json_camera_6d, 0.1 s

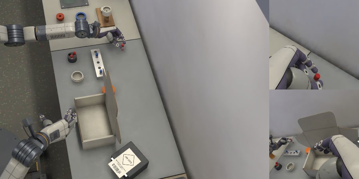R -290 93 1350, -22 -44 87, 97 -13 18, 96, tips 15 -10 124, 21 99 126, 4 104 126, -12 105 122, -28 103 103. L -66 -234 1850, 65 70 29, -54 70 -48, 8, tips 15 -29 124, 16 -62 126, 6 -44 74, -10 -40 66, -21 -39 59. Camera 1503, 8 -52 -85
{"right": {"position": [-0.290, 0.093, 1.350], "rotation": [-0.037, -0.888, -0.459, 0.974, -0.134, 0.181], "gripper": 0.096, "thumb": [0.015, -0.010, 0.124], "index": [0.021, 0.099, 0.126], "middle": [0.004, 0.104, 0.126], "ring": [-0.012, 0.105, 0.122], "little": [-0.028, 0.103, 0.103]}, "left": {"position": [-0.066, -0.234, 1.850], "rotation": [0.537, -0.154, -0.829, -0.537, 0.696, -0.477], "gripper": 0.008, "thumb": [0.015, -0.029, 0.124], "index": [0.016, -0.062, 0.126], "middle": [0.006, -0.044, 0.074], "ring": [-0.010, -0.040, 0.066], "little": [-0.021, -0.039, 0.059]}}

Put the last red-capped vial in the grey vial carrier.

{"right": {"position": [-0.290, 0.093, 1.350], "rotation": [-0.037, -0.888, -0.459, 0.974, -0.134, 0.181], "gripper": 0.096, "thumb": [0.015, -0.010, 0.124], "index": [0.021, 0.104, 0.125], "middle": [0.004, 0.105, 0.125], "ring": [-0.013, 0.105, 0.122], "little": [-0.028, 0.103, 0.103]}, "left": {"position": [-0.066, -0.234, 1.850], "rotation": [0.536, -0.155, -0.830, -0.537, 0.696, -0.477], "gripper": 0.004, "thumb": [0.015, -0.032, 0.124], "index": [0.017, -0.057, 0.126], "middle": [0.006, -0.044, 0.073], "ring": [-0.010, -0.040, 0.065], "little": [-0.021, -0.039, 0.059]}}
